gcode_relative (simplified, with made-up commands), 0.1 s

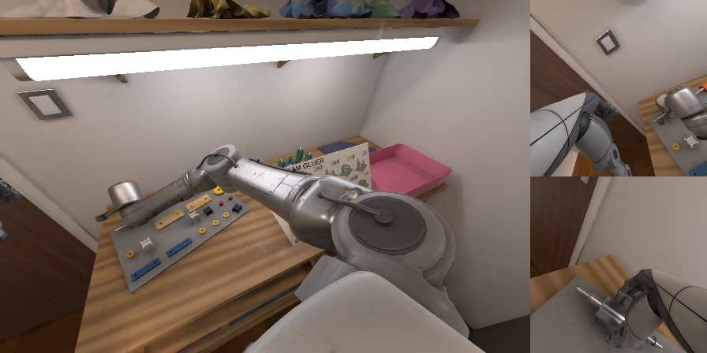R 800 -7 34, 0 0 -100, 100 -2 0, 50, tips 13 18 134, 25 84 135, 6 84 135, -12 85 132. L 635 153 361, 0 0 -100, -100 0 0, 104, tips 9 10 133, 25 -112 135, 6 -113 135, -11 -113 131. Base. Head -44 41. Camera 118 -57 653, 54 -53 -66, -70 -72 0

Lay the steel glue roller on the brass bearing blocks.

T1 G91 G1 X0.0 Y0.0 Z0.0 A0.0 B0.0 C0.0 S49.8
